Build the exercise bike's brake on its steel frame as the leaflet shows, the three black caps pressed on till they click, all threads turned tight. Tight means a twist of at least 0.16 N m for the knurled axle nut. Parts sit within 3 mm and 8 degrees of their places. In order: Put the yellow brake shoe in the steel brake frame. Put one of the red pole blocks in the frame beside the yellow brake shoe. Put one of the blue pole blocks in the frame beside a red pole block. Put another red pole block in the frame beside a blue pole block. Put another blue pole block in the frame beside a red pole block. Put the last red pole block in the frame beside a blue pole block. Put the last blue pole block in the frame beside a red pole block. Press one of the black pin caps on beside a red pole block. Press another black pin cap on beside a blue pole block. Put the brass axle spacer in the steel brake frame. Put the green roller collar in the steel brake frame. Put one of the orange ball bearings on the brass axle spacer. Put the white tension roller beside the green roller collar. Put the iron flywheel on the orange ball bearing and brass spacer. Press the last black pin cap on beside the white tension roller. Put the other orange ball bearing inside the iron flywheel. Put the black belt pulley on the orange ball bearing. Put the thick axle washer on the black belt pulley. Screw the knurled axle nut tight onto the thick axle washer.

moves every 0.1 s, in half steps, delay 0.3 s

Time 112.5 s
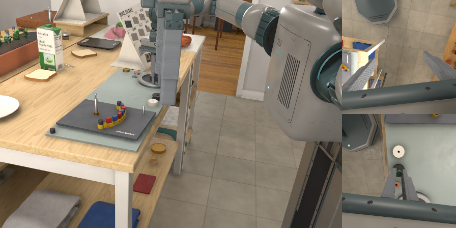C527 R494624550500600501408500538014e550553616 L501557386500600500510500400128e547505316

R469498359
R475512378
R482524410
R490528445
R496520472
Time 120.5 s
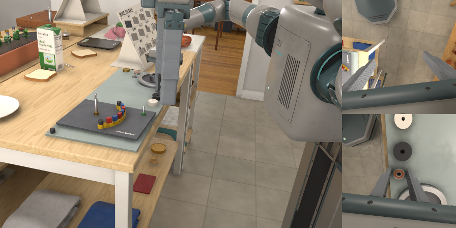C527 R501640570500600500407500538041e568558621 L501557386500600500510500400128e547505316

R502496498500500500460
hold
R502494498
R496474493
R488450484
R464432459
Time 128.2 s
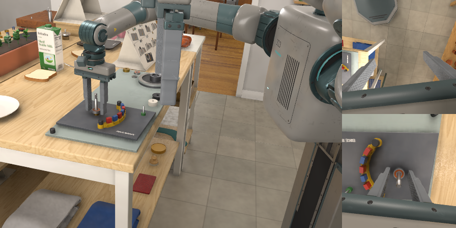C527 R445634507500600500407500538047e496553574 L501557386500600500510500400128e547505316

R539396526
R572428550e548464559
R602472572
R616502581
R621520586
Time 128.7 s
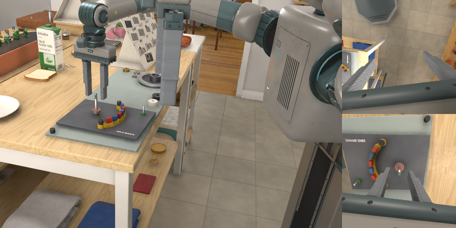C527 R445620507500600500407500538047e498545576 L501557386500600500510500400128e547505316

R623530586
R623534584
R620538582
R616544579e604528575
R606550573e598526563
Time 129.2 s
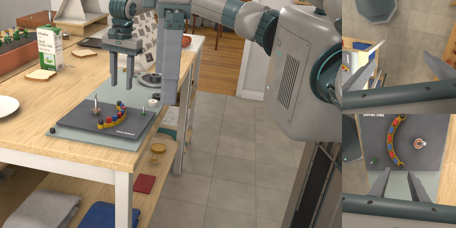C527 R464616521499600500407499538047e514545594 L501557386500600500510500400128e547505316

R582552556
R555548535
R530534516
R514518507
hold
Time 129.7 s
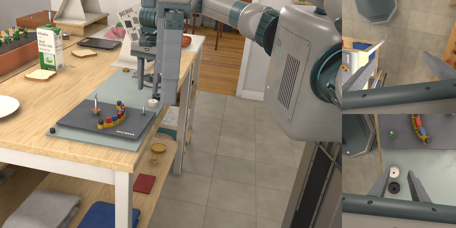C527 R488626538499600500407499538047e535551609 L501557386500600500510500400128e547505316

hold
hold
R504510499
R504522499
R503534497
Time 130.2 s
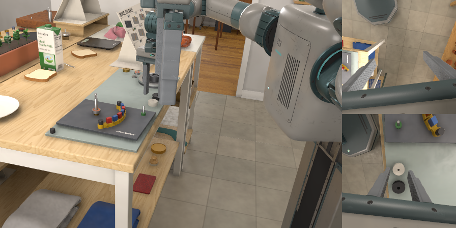C527 R491630541500600500407500538047e538553611 L501557386500600500510500400128e547505316

R502536498
R502536500
R502532500
R502522500
hold
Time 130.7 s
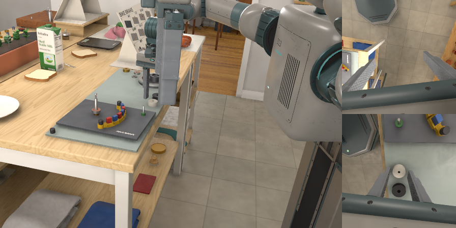C527 R492636541500600500407500538047e538554611 L501557386500600500510500400128e547505316

hold
hold
hold
R504498499500500500460
R504498499500500500460
R502498500500500502465
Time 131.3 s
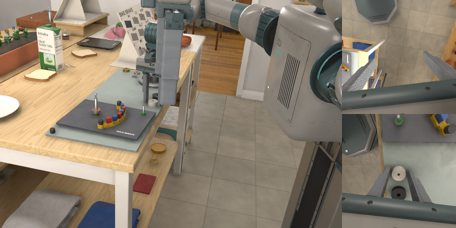C527 R492639541500600500407500538047e537556611 L501557386500600500510500400128e547505316

hold
R502486498
R501466494500500500500
R497446476
R489432449
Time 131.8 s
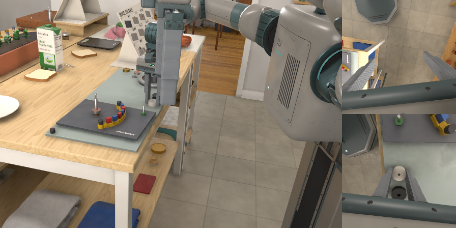C527 R492639541500600500407500538034e537556611 L501557386500600500510500400128e547505316

R482432420e422466454
R476438399e402460437
R476450389
R476464389
R481482404
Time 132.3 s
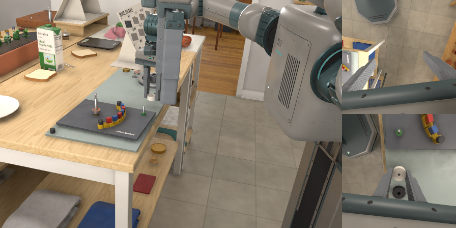C527 R490630535500600500407500538034e532553608 L501557386500600500510500400128e547505316

R487504429
R493514457
R498514480
hold
hold
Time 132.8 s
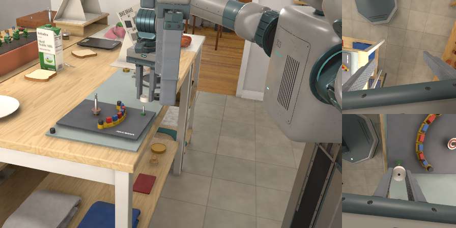C527 R486624516500600501407500538034e514548594 L501557386500600500510500400128e547505316

hold
hold
R502500500
R502504498
R500508498
R502512498
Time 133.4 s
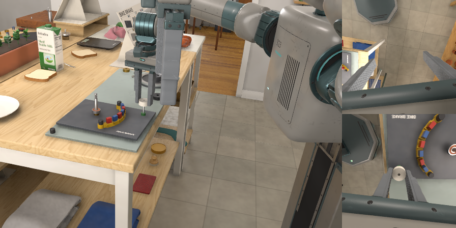C527 R485626512500600500407500538034e512549592 L501557386500600500510500400128e547505316

R502512500
R502514500
R502514500
R502516500
R502514500
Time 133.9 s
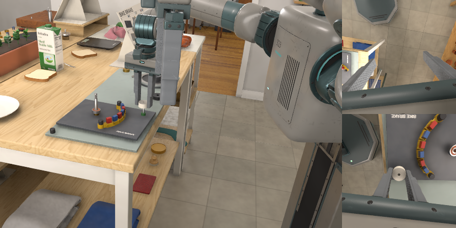C527 R485628512500600500407500538034e511549592 L501557386500600500510500400128e547505316

R502514500
R502514500
R502514500
R502514500
R502514500
